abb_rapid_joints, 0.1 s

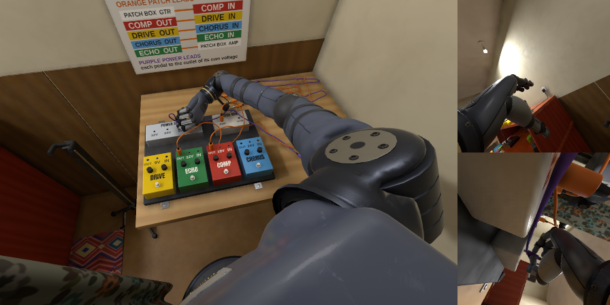R joints 48 40 -48 47 -46 91 0, 593 -241 81, 54 76 -34, -81 59 2, 0, tips 18 35 106, 19 55 108, 7 45 63, -10 43 55, -22 42 50. L joints -5 41 1 139 -11 -40 49, 521 285 298, 87 0 -50, -50 0 -87, 96, tips 15 12 123, 21 -106 124, 4 -106 125, -13 -107 122, -28 -104 102. Torso joints 724. Base. Head -42 55. Camera 103 -49 605, 42 -39 -82, -67 -74 0
T_ROB_R: MoveAbsJ [48.1,39.7,-48.2,46.8,-46.4,90.7,-0.1], vmax, fine, tool0;
T_ROB_R: g_MoveTo 0.0;
T_ROB_R: Set_thumb [17.9,35.4,106.2];
T_ROB_R: Set_index [18.7,55.4,108.1];
T_ROB_R: Set_middle [6.5,45.3,62.8];
T_ROB_R: Set_ring [-9.8,42.9,55.4];
T_ROB_R: Set_little [-22.3,42.4,50.5];
T_ROB_L: MoveAbsJ [-5.1,41.3,1.1,139.1,-10.6,-40.3,49.1], vmax, fine, tool0;
T_ROB_L: g_MoveTo 96.0;
T_ROB_L: Set_thumb [15.1,12.0,123.1];
T_ROB_L: Set_index [21.1,-105.7,124.2];
T_ROB_L: Set_middle [4.0,-106.2,125.3];
T_ROB_L: Set_ring [-12.5,-106.9,121.5];
T_ROB_L: Set_little [-28.1,-104.4,102.2];
Set_torso [724.3];
Set_base [0.0,0.0,0.0];
Set_head [-42.4,55.2];

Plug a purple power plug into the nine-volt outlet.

T_ROB_R: MoveAbsJ [48.0,39.7,-48.2,46.7,-46.4,90.8,-0.3], vmax, fine, tool0;
T_ROB_R: Set_thumb [18.5,45.4,101.1];
T_ROB_R: Set_index [20.6,45.4,102.0];
T_ROB_R: Set_middle [6.5,45.3,62.9];
T_ROB_R: Set_ring [-10.0,43.7,55.5];
T_ROB_R: Set_little [-21.6,41.6,51.2];
T_ROB_L: MoveAbsJ [-5.0,41.3,1.0,139.0,-10.6,-40.3,49.1], vmax, fine, tool0;
